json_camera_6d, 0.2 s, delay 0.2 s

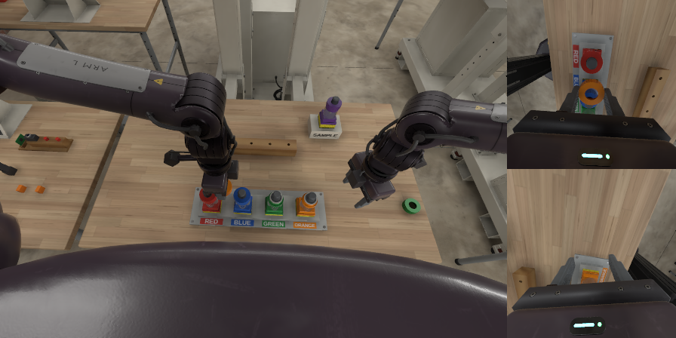R 271 62 610, 0 48 88, 23 86 -46, 64. L -79 44 582, 0 47 88, 7 -88 47, 45. Base. Head 2 62. Camera 694, 0 -47 -88
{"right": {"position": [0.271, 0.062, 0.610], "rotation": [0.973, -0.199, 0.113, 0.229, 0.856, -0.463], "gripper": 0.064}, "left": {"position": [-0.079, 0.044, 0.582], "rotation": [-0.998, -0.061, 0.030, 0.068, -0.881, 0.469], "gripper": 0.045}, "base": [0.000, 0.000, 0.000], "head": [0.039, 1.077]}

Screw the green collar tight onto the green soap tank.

{"right": {"position": [0.366, 0.076, 0.634], "rotation": [0.908, -0.370, 0.198, 0.420, 0.801, -0.428], "gripper": 0.064}, "left": {"position": [0.018, 0.048, 0.580], "rotation": [-0.988, 0.135, -0.070, -0.152, -0.871, 0.466], "gripper": 0.032}, "base": [0.000, 0.000, 0.000], "head": [0.039, 1.077]}
